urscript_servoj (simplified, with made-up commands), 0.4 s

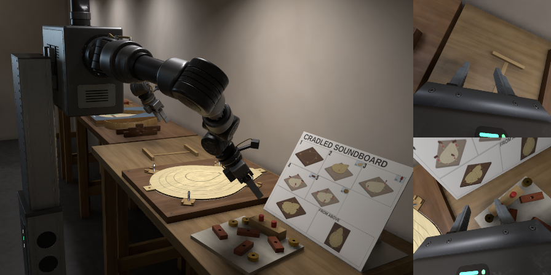R joints 75 81 -113 124 -26 -51 -54, 436 -493 120, 58 -20 -79, -33 -94 0, 55. L joints 82 64 -106 119 -46 -45 -42, 534 399 155, 60 8 -80, 13 -99 0, 56. Torso joints 918. Base. Camera -305 -1420 593, 50 83 -26, 86 -51 4
right: servoj([1.3073, 1.4165, -1.9748, 2.1715, -0.4504, -0.8875, -0.9340])
right: rq_move(128)
left: servoj([1.4372, 1.1146, -1.8527, 2.0722, -0.8107, -0.7784, -0.7310])
left: rq_move(126)
set_torso([0.918])
set_base([0.000, 0.000, 0.0000])

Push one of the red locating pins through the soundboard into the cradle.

right: servoj([1.3103, 1.4134, -1.9731, 2.1739, -0.4610, -0.8913, -0.9248])
left: servoj([1.4354, 1.1197, -1.8525, 2.0732, -0.8054, -0.7778, -0.7371])
set_base([0.000, 0.000, -0.1079])
